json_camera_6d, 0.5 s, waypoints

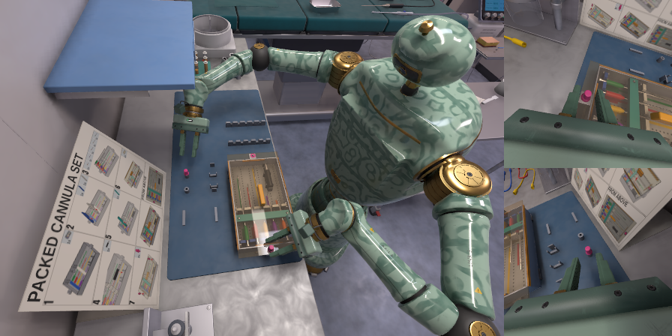R -216 -51 803, -14 99 9, -99 -14 -1, 30. L 57 217 653, -80 48 37, -24 -81 54, 28. Base. Camera 727, 9 -57 -82
{"right": {"position": [-0.216, -0.051, 0.803], "rotation": [0.000, 0.088, -0.996, -0.990, -0.139, -0.013], "gripper": 0.030}, "left": {"position": [0.057, 0.217, 0.653], "rotation": [-0.552, -0.340, -0.762, -0.240, -0.810, 0.535], "gripper": 0.028}, "base": [0.000, 0.000, 0.000]}

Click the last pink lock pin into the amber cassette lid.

{"right": {"position": [-0.220, -0.013, 0.797], "rotation": [-0.003, 0.080, -0.997, -0.991, -0.135, -0.008], "gripper": 0.030}, "left": {"position": [0.064, 0.211, 0.616], "rotation": [-0.575, -0.361, -0.734, -0.189, -0.815, 0.548], "gripper": 0.028}, "base": [0.000, 0.000, 0.000]}
